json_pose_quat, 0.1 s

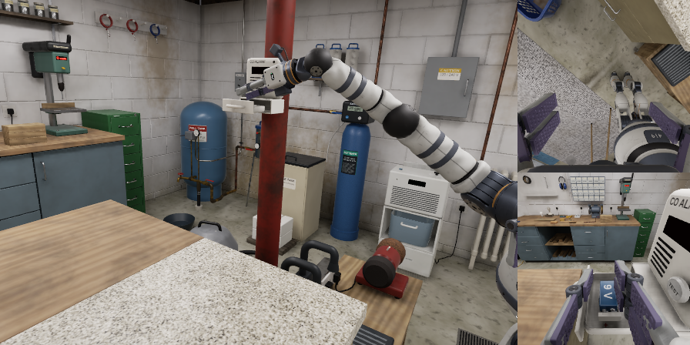R 615 -506 403, 66 -67 -34, -71 -70 -1, 31. L 365 220 226, -12 0 -99, 0 -100 0, 120. Camera 756 445 432, -19 -94 -27, -98 18 4
{"right": {"position": [0.615, -0.506, 0.403], "rotation": [0.219, 0.755, -0.317, 0.530], "gripper": 0.031}, "left": {"position": [0.365, 0.220, 0.226], "rotation": [0.001, 0.998, 0.001, -0.062], "gripper": 0.120}}

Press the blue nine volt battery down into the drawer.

{"right": {"position": [0.620, -0.502, 0.402], "rotation": [0.221, 0.750, -0.316, 0.537], "gripper": 0.013}}
